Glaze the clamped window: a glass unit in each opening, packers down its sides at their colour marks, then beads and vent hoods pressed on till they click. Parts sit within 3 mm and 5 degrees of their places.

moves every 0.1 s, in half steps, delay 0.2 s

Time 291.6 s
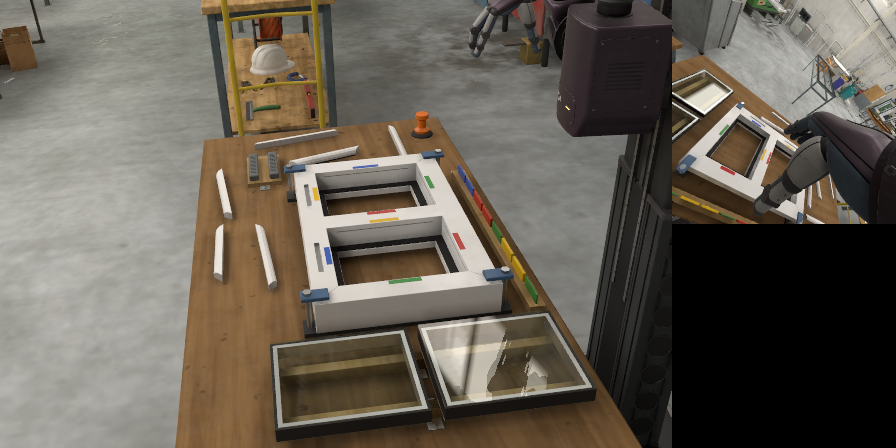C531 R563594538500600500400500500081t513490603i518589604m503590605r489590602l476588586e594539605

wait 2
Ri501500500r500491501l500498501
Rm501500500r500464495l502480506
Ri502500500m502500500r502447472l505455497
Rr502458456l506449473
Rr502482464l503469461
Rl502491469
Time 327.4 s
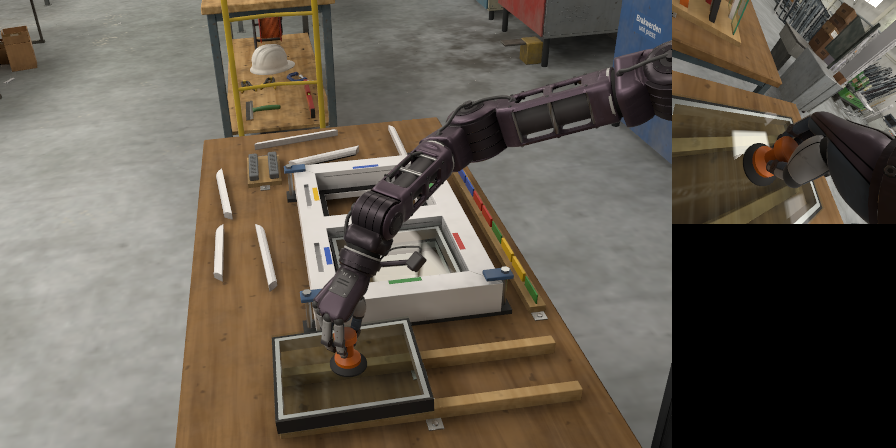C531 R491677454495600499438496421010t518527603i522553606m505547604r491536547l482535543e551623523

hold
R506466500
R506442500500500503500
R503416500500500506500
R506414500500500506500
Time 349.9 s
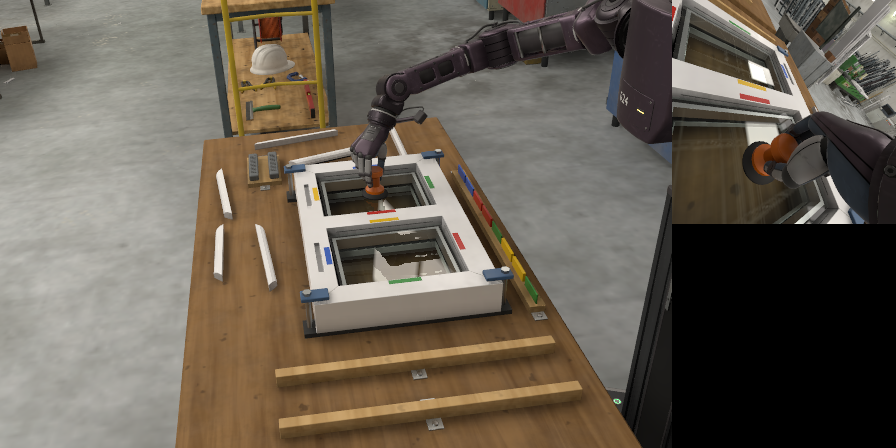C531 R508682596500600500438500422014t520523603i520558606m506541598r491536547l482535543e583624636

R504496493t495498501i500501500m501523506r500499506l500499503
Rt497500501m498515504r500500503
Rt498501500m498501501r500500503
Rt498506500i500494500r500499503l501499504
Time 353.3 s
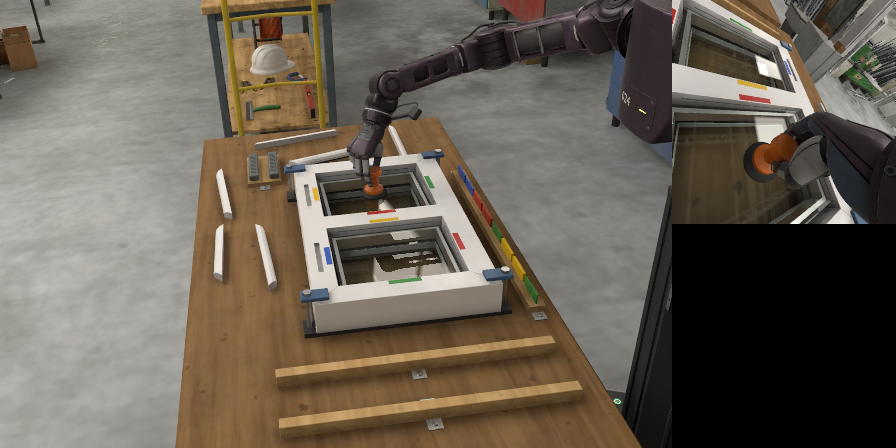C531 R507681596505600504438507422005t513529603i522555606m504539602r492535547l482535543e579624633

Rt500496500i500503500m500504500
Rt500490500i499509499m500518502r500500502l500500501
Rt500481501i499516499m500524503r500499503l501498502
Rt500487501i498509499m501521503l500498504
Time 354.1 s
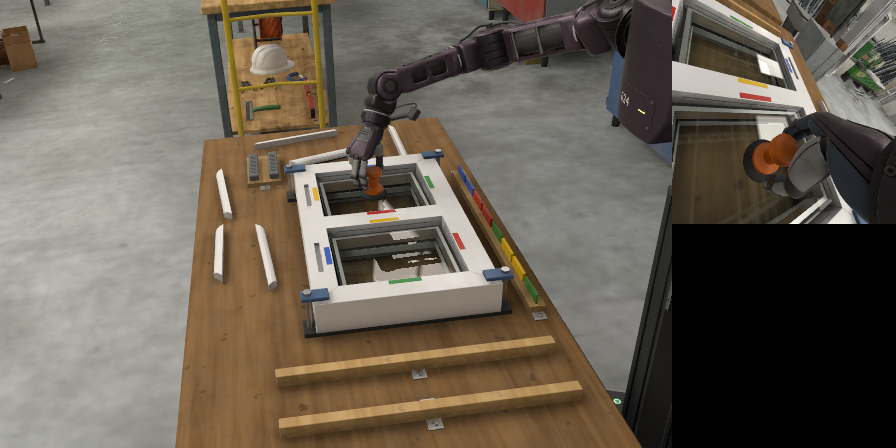C531 R507682596506600505438508422044t513511604i520568605m505566605r492534553l482533547e579624633

R508492497495500506500m500501500l500500501
R510490495492500509500l500500501
R511490494492500509500l501500502
R508492497496500507500
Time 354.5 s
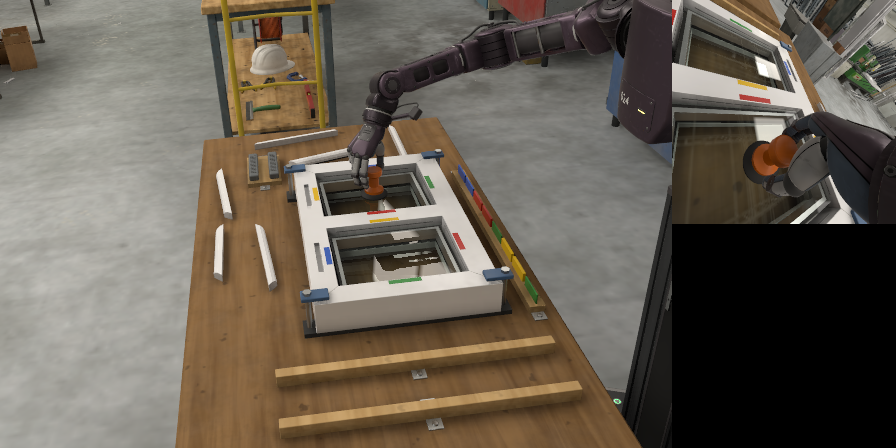C531 R508681595502600501438502421045t513511604i520568605m506568605r492534555l482533548e581624634

R505494497
Rl500500501
hold
hold
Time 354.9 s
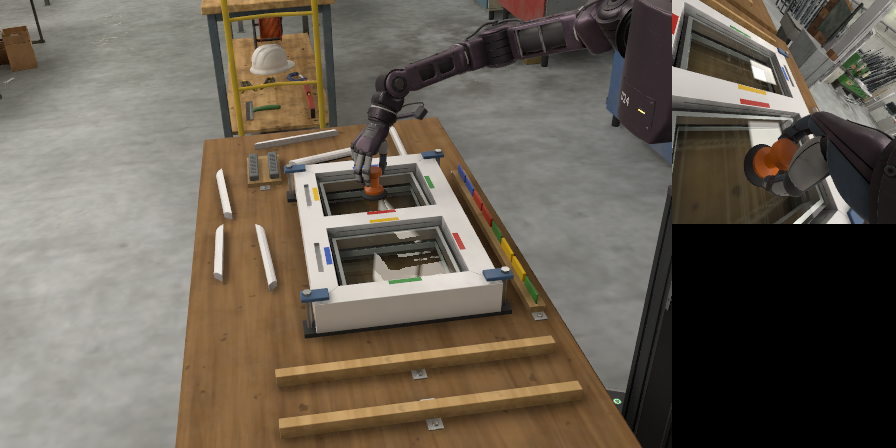C531 R508680595500600500438500421045t513511604i520568605m506568605r492534555l482533550e582623636

R501504493
R501508490e493498496
R501508490
hold
hold
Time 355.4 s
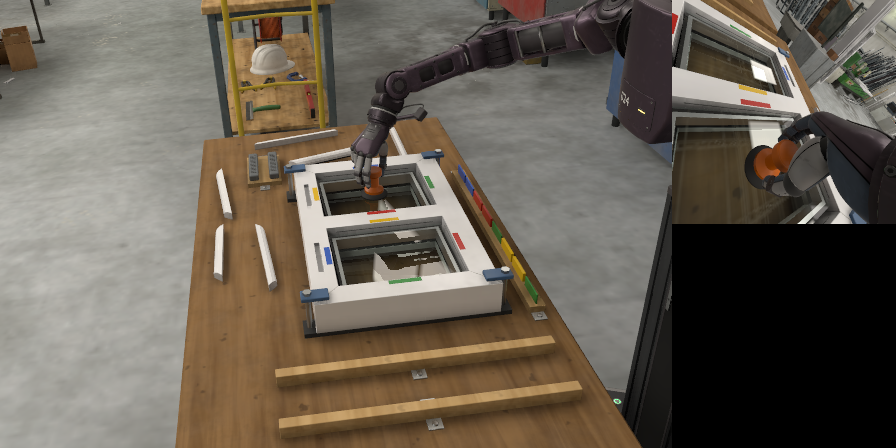C531 R508681594500600500438500421045t513511604i520568605m506568605r492534555l482533550e582623636

Rt500505500i500495500m500495500
hold
Rt500505500i500495500m500495500
Rt500504500i500495500m500495500
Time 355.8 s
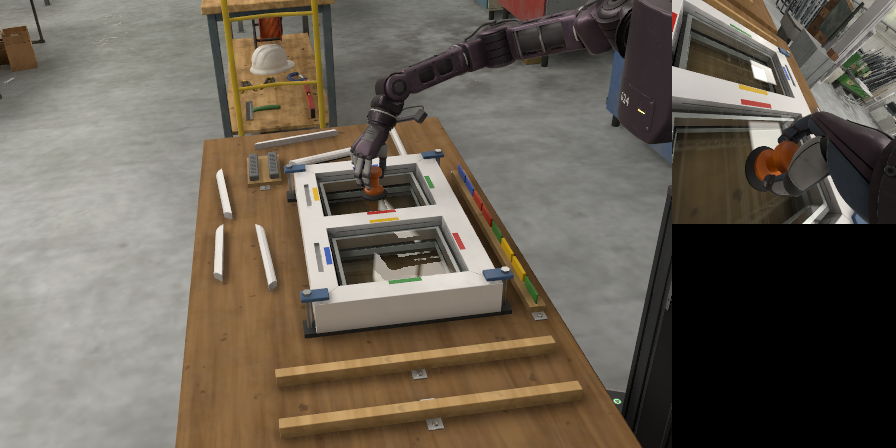C531 R508681594500600500438500421036t513514604i520564605m506563605r492534555l482533550e582623636

Rt500504500i500495500m500495500
Ri500495500m500495500
Rt499504500i500495500m500495500
Rt499504500i500495500m500495500
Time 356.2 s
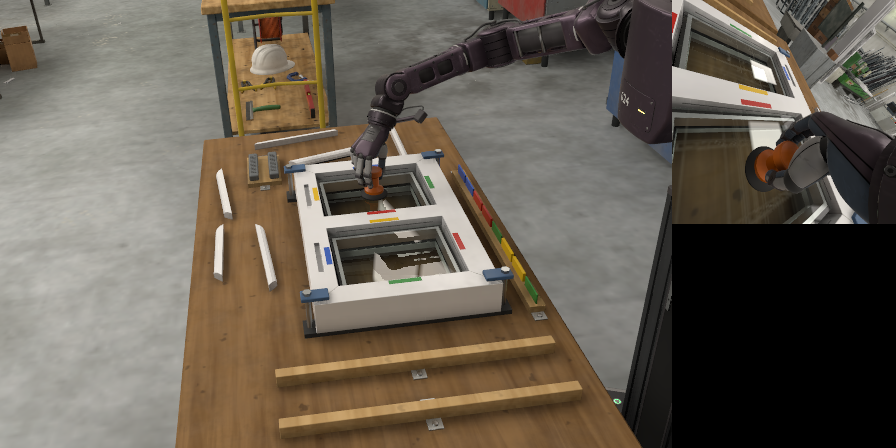C531 R508681594500600500438500421027t513518604i520558605m506558605r492534555l482533550e582623636

Rt500504500i500495500m500495500
Rt500499500i500495500m500495500
Ri500495500m500495500
Ri500495500m499500500
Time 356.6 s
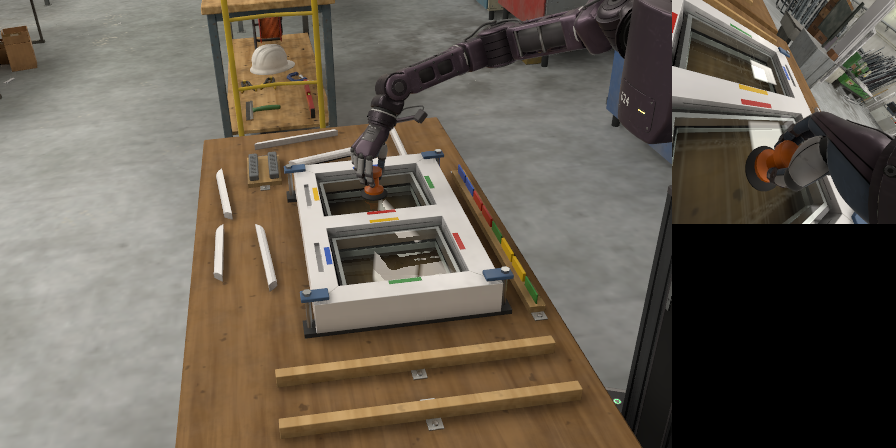C531 R508681594500600500438500421019t513520604i520552605m506552605r492534555l482533550e582623636

R501498499i500495500m500501500
Rt501509499i499497499m500496499
Rt501516496i498495497m500492497r500500497l500500498
Rt501511498i499496498m500495498
Rt501511498i499495498m499494498l501500498
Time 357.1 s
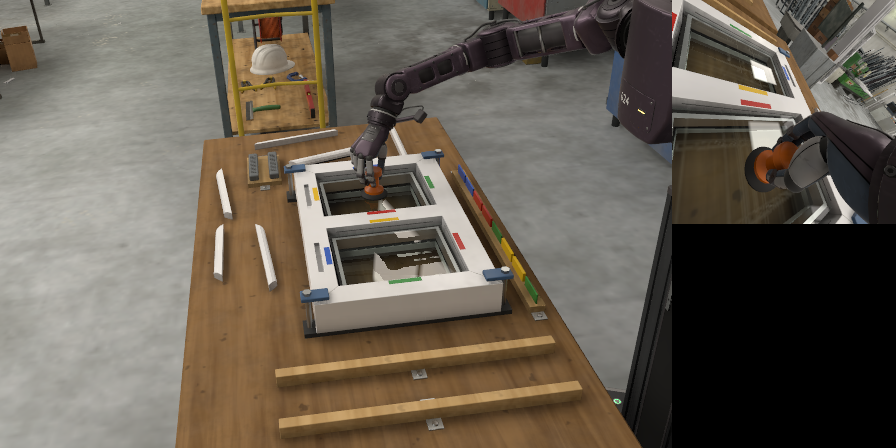C531 R508681594500600500438500421017t513521604i520550605m506550605r492534555l482533550e582623636

Rt501512497i499493498m499493497r500500498l501500498
Rt501513497r500500498
Rr500500498l500500498
R501498499500500500500r500500498l500500498
Rr499500498
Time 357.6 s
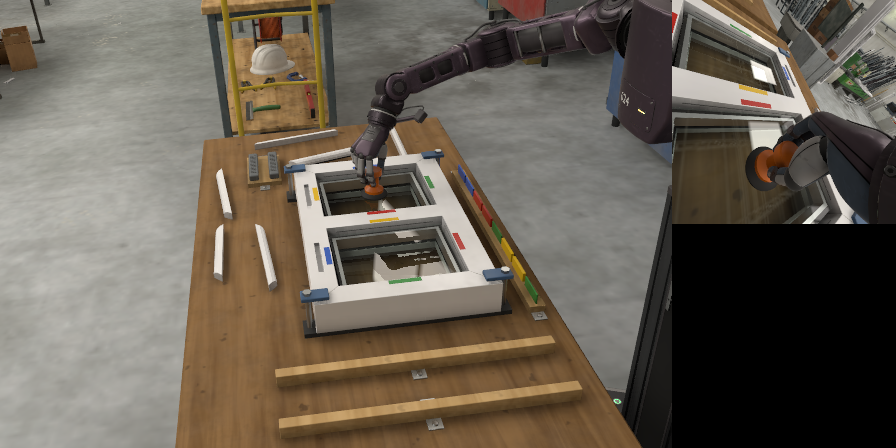C531 R508681594500600500438500421015t513522604i520550605m505550605r492534550l483533545e582623636

hold
R501500499500500500500t501521493i498489495m500489494r500501498l500501499
R501506499499500501500t502528489i497485493m499486492
R501510499497500503500r500501499l500501499
R501514499495500503500t503530487i497484493m500484492l500501499
R501516499t504533485i496482492m501483492r499501499
